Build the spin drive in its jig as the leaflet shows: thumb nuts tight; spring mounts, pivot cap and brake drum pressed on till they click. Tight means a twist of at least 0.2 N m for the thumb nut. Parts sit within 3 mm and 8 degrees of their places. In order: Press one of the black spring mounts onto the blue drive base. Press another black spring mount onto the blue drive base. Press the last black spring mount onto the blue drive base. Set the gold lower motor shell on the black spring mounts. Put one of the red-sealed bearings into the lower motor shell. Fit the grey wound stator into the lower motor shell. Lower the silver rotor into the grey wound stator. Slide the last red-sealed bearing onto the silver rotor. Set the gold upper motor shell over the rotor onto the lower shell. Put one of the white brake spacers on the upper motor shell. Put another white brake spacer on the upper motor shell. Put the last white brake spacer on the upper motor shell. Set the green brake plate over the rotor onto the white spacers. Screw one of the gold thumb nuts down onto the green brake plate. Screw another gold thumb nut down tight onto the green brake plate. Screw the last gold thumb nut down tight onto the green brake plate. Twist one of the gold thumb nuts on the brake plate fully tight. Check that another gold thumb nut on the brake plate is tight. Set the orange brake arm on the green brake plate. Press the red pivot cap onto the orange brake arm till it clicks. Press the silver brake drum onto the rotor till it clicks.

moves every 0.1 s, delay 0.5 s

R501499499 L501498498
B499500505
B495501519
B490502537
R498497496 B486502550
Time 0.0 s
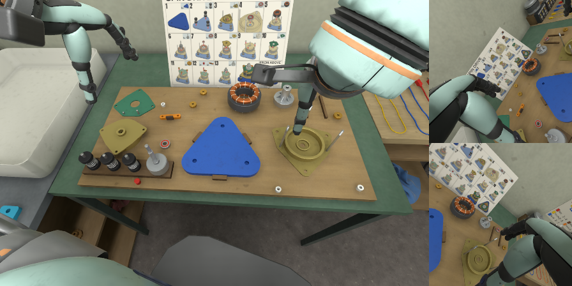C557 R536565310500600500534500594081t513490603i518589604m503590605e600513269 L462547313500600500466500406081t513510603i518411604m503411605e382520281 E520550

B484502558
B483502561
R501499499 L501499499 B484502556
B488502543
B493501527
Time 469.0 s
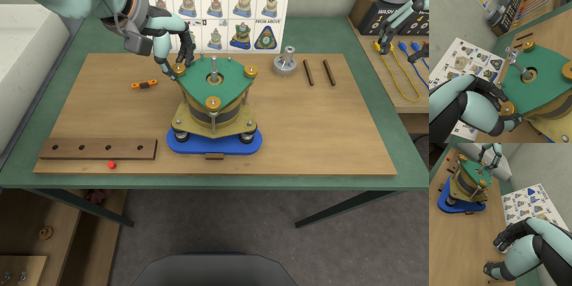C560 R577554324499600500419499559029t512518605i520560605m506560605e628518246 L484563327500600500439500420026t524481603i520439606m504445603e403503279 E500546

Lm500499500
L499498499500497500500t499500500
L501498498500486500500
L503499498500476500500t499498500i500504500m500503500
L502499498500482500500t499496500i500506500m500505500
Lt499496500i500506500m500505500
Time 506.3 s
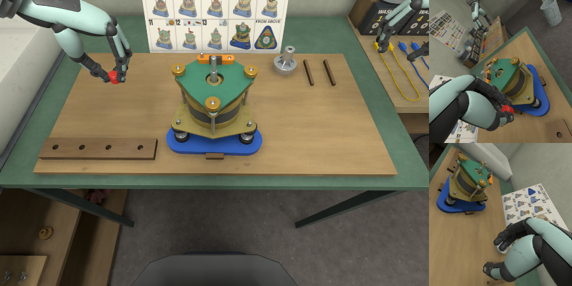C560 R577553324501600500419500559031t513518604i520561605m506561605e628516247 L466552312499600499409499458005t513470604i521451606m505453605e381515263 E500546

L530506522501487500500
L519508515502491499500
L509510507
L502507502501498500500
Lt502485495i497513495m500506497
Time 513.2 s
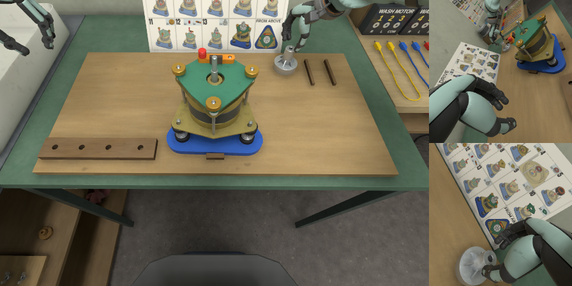C561 R553584373500600499466501594037t513514604i520564605m506564605e595519290 L428552326501600500418501443022t513478604i520444605m505444605e375519250 E500546

hold
R501498498 L502498498
hold
hold
R501499499
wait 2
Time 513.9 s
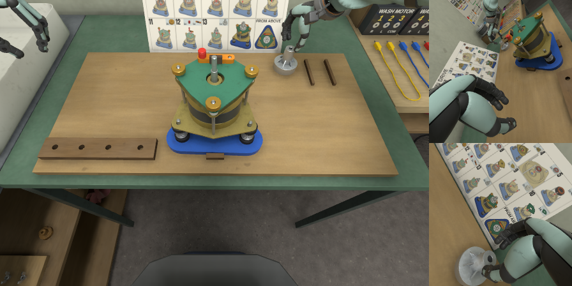C561 R553584374500600500466500594037t513514604i520564605m506564605e595519290 L426553325500600500417500444022t513478604i520444605m505444605e374519249 E500546

R501503499500501500500
R502509499
R502515499
R501517500
R501516499
R501511498
R500505498
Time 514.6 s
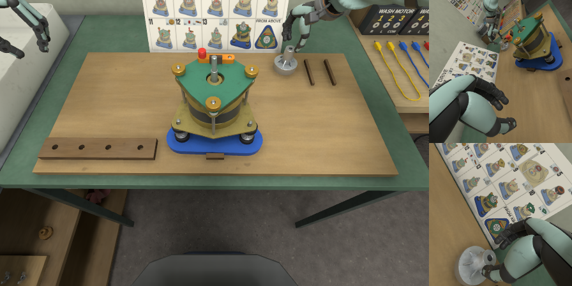C561 R553585374500600500467500594037t513514604i520564605m506564605e595519290 L427553325500600500417500444022t513478604i520444605m505444605e374519249 E500546

hold
hold
Rt500503500i500498500m500498500
Rt500505500i500496500m500495500
hold
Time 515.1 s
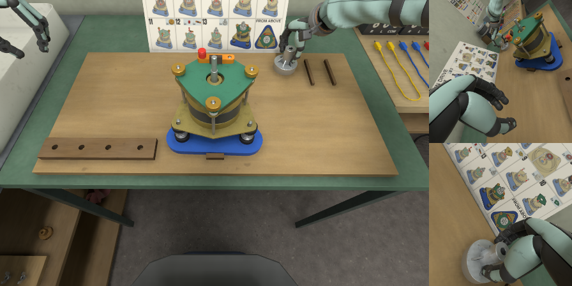C561 R553593374500600500467500594037t513514604i520564605m506564605e595523291 L427553325500600500417500444022t513478604i520444605m505444605e374519249 E500546

Rt500504500i500496500m500495500
Rt500504500i500496500m500495500
Rm500495500
Rt500499500i500497500m500495500
Ri500497500m500498500
Ri500497501m500501500
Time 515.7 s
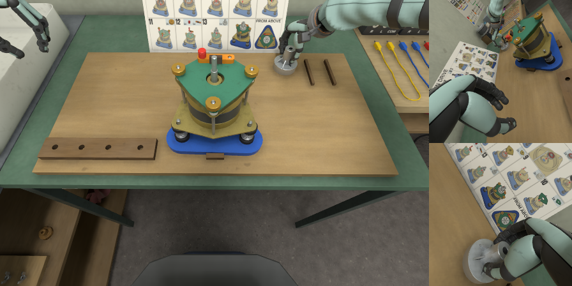C561 R553594374500600500467500594029t513519604i520560605m506560605e595523291 L427553325500600500417500444022t513478604i520444605m505444605e374519249 E500546

Ri500497500m500501500
R501499498
Rt500511498i499496498m500494498
Rt501518496i499493498m499491497
Rt501514497i499495499m499493498
Rt501515496i499493498m499493497
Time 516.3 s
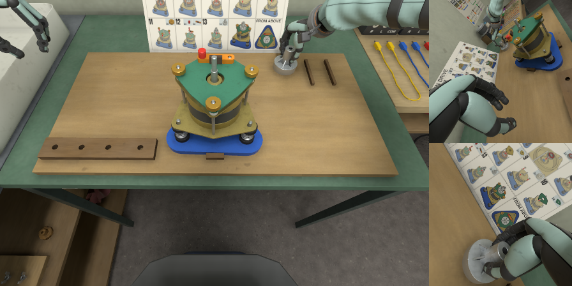C561 R553594374500600500467500594024t513519604i520555605m506555605e595523291 L427553325500600500417500444022t513478604i520444605m505444605e374519249 E500546

Rt501518495i499491497m500492497
Rt502519494i499490497m500491496
Rt502520494i499489497m500490497
hold
R500497499m500490496
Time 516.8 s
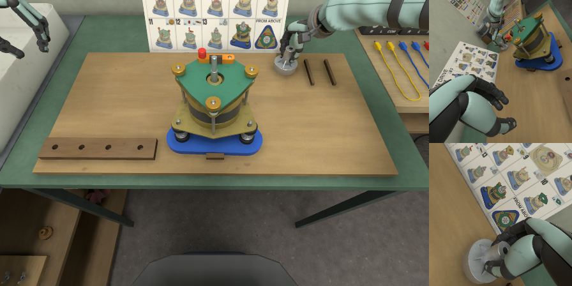C561 R553594374500600500467500594020t513521604i520554605m505554605e595523291 L427553325500600500417500444022t513478604i520444605m505444605e374519249 E500546

R500491499
R500483498e498493499
R500472497e499487496
R500461497t502522492m499490495
R498454497t502525491i497488496m499489495
R497449496t503528489i497487495m499487494
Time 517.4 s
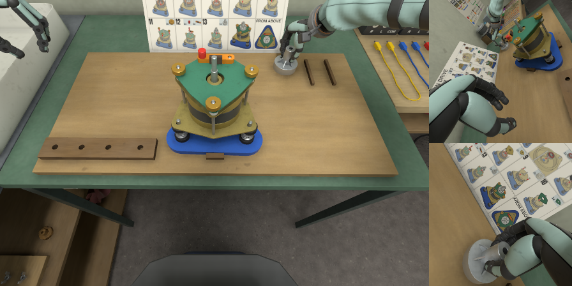C561 R553594374500600500467500594019t513521604i521553605m505553605e595523291 L427553325500600500417500444022t513478604i520444605m505444605e374519249 E500546

R495447493t503528489i497485494
R492448491e494479493
R489450488e492478493
R485452484e493479491
R480458478
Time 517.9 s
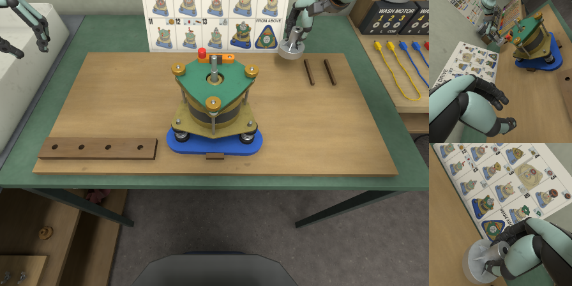C561 R553577373500600500467500594018t513522604i521553605m505553605e596516288 L427553325500600500417500444022t513478604i520444605m505444605e374519249 E500546

R475464473
R470474469 L501498499
R466484465
R465491463
R465496463e487482492
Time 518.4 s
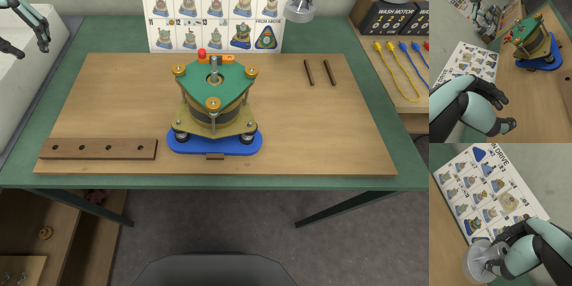C560 R547550368500600500467500595018t513522604i521553605m504553605e594503283 L427553325500600500417500444022t513478604i520444605m505444605e374519249 E500546

R464498462
R464498462
R464500463
R465501464
R469503466499500500500e481492500
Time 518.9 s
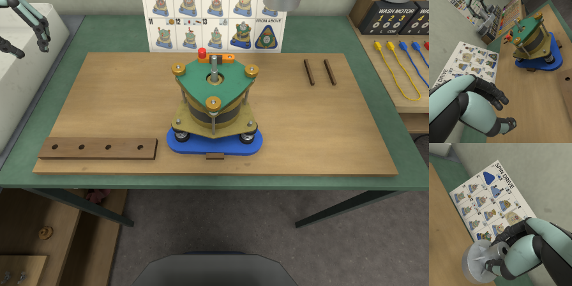C561 R530538351500600500467500595018t513522604i521553605m504553605e591493276 L427553325500600500417500444022t513478604i520444605m505444605e374519249 E500546

R474505471e484497503
R483508481
R492509490
R498505495
hold
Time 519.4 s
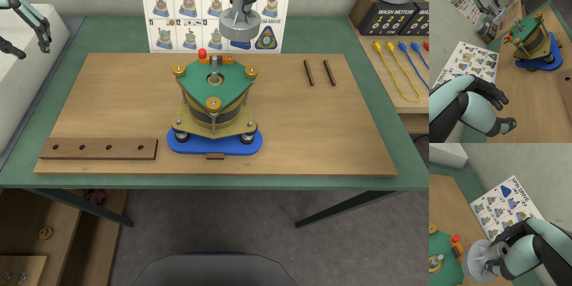C560 R510539331500600500467500595018t513522604i521553605m504553605e582483272 L427553326500600500417500444022t513478604i520444605m505444605e374519249 E500546

hold
R501498499
R501499499
R502501498502500500500
R503503497504500500500e502503503
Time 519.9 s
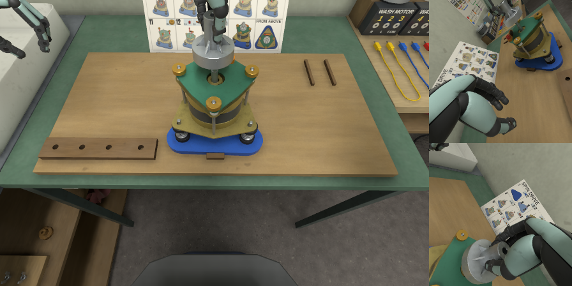C560 R501543323501600499468501595018t513522604i521553605m504553605e576482272 L427553326500600500417500444022t513478604i520444605m505444605e375519249 E500546

R502501498503500500500e502504504
hold
R501499499
hold
hold
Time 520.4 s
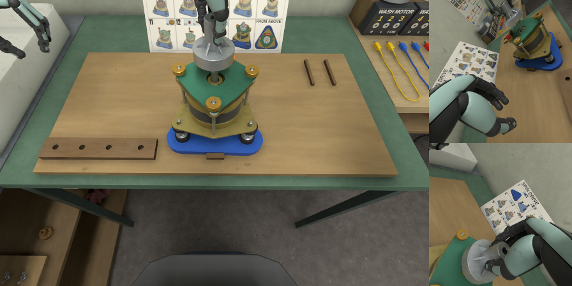C560 R502544322501600501467499595018t513522604i521553605m504553605e576482272 L427553325500600500417500444022t513478604i520444605m505444605e375519249 E500546

hold
R502498499
hold
R502499499
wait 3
R501500498t502528489i497484494
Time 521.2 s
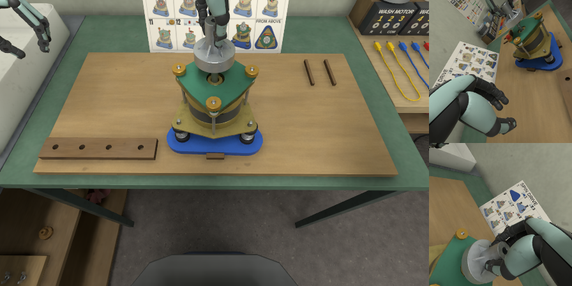C560 R502545322501600503467497595018t513522604i521553605m504553605e577482273 L427553325500600500417500444022t513478604i520444605m505444605e374519249 E500546

R500503498
R500502498
R501501499
R501502499
R501504498
hold
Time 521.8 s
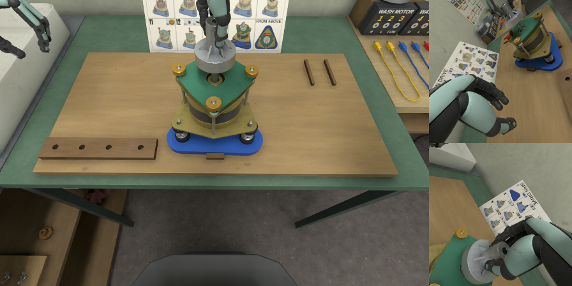C560 R502545322501600503468498595018t513522604i521553605m504553605e577482273 L427553325500600500417500444022t513478604i520444605m505444605e374519249 E500546

hold
hold
R501503499t503529488i496483493m500486493
R501508499t503530488m500485493
R501510499
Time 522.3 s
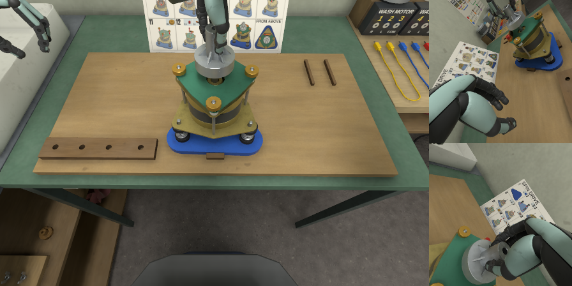C560 R502548322501600503468498595018t512522604i521553605m504553605e577483274 L427553325500600500417500444022t513478604i520444605m505444605e374519249 E500546

R501511499i499483493
R501511499
R502510499
R502511499
R501513500t505531487i497486495
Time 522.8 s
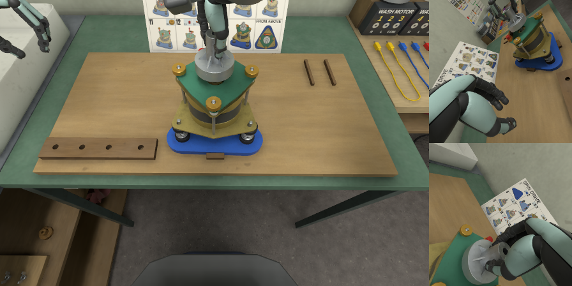C560 R502550322501600503467497595018t512522604i518553605m504552605e577483274 L427553325500600500417500444022t513478604i520444605m505444605e374519249 E500546

R501512500
R502510499
R502510499
R502509499
R502503500
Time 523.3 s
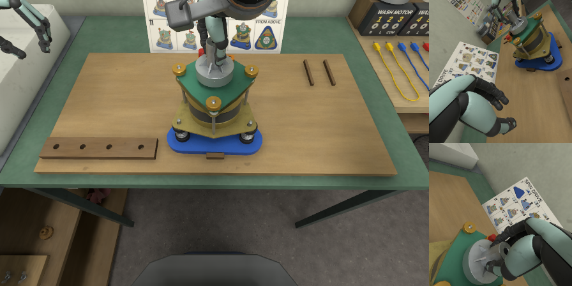C560 R502554323500600503468497595018t511522604i520552605m504552605e576485277 L427553326500600500417500444022t513478604i520444605m505444605e375520250 E500546

R502498500t503524491i499489496m501489495
R501498499t501508498i500496499m500496499
Rt500499500i499500500m499500500
Rt500499500i499501500m499501500
Rt500499500i499502500m500502500
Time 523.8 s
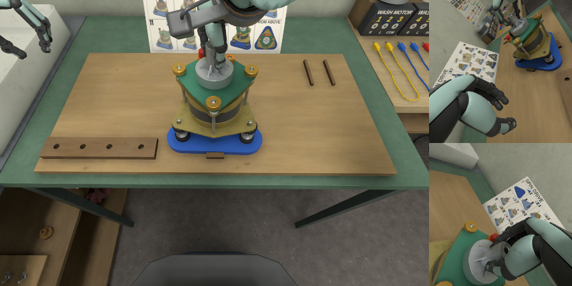C560 R501555323500600504467496594018t511522604i520553605m504552604e576485277 L427553326500600500417500444022t513478604i520444605m505444605e375520251 E500546

Rt500499500i500503500m500503500
Rt500496500i500506500m500506500
Rt501495500i500508500m501508500
Rt501497500i500506500
Ri500503500m502503500
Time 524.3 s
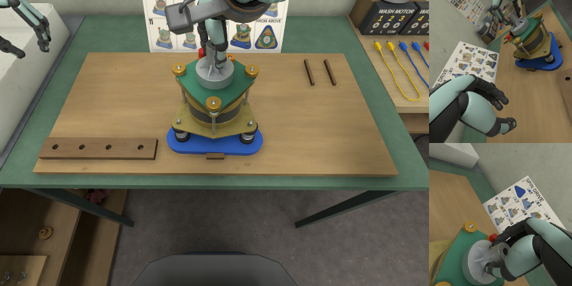C560 R502554322501600503467497595022t511520604i520554605m503553605e576485276 L427553325500600500417500444022t513478604i520444605m505444605e374519249 E500546

hold
R501498499
hold
hold
hold
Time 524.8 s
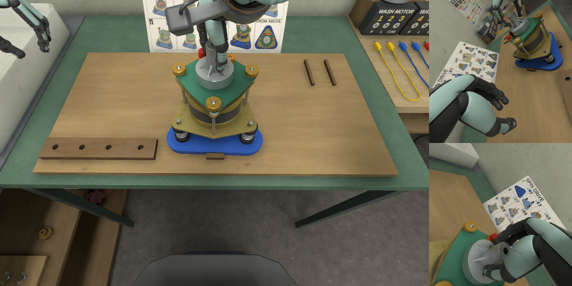C560 R502554322501600503467498595034t512516604i520562605m504562605e576485276 L427553325500600500417500444022t513478604i520444605m505444605e374519249 E500546

R501492499
R502484499
R506476498500499500500
R513471499500497500500
R528477499500494500500
R544486500500491500500
R551493501499489500500
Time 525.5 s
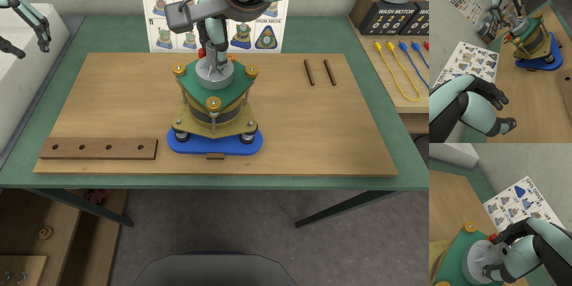C560 R502553322501600503467497595035t512515604i520563605m505562605e576484276 L427553325500600500417500444022t513478604i520444605m505444605e374519249 E500546

R552497501499488499500e547523485
R551498500499488499500e543523482
R551498500499489500500e539525481
R551499500499489500500
R551500500499489499500
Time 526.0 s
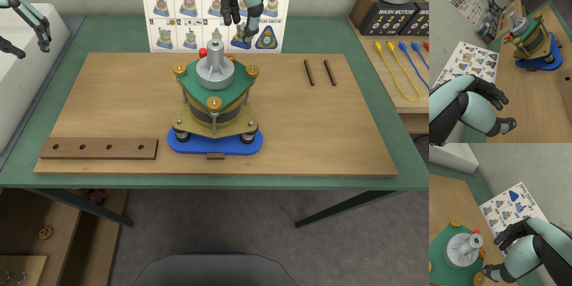C560 R513542322500600503459497591035t512515604i520563605m505562605e591486270 L427553326500600500417500444022t513478604i520444605m505444605e375519249 E500546

R551500501499489499500
R551502501499488499500
R551505500499488499500
R549509500499489499500
R540516500499491499500
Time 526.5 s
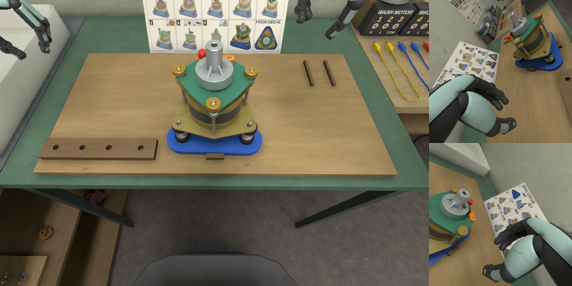C560 R541541323499600502440498580035t512515604i520563605m505562605e615500259 L427553326500600500417500444022t513478604i520444605m505444605e374520250 E500546

R529521500499493499500
R517519500499496500500
R507514500500498500500
R502507499
hold
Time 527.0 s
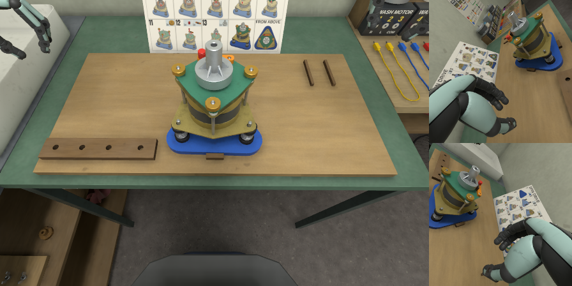C560 R568544324500600501424499565035t512515604i520563605m505562605e626512248 L427553326500600500417500444022t513478604i520444605m505444605e374520250 E500546

hold
hold
R500499499
hold
R499499499
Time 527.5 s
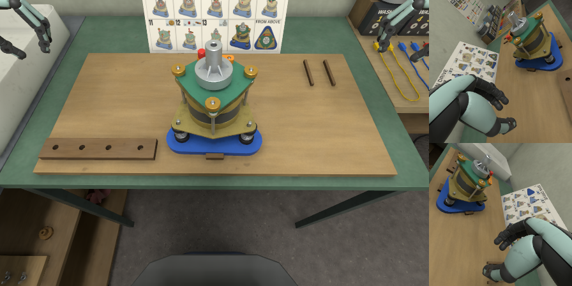C560 R577553324500600501419499559035t512515604i520563605m505562605e628515246 L427553326500600500417500444022t513478604i520444605m505444605e374520249 E500546

hold
hold
hold
hold
hold
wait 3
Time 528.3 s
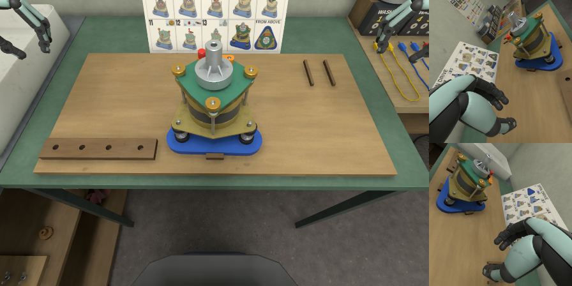C560 R577553324500600501419500559035t512515604i520563605m505562605e628515246 L427553326500600500417500444022t513478604i520444605m505444605e374520250 E500546

hold
hold
hold
hold
hold
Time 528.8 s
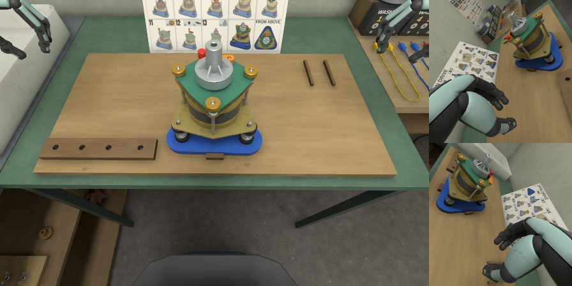C560 R577553324500600501419500559035t512515604i520563605m505562605e628515246 L427553326500600500417500444022t513478604i520444605m505444605e374520250 E500546

done
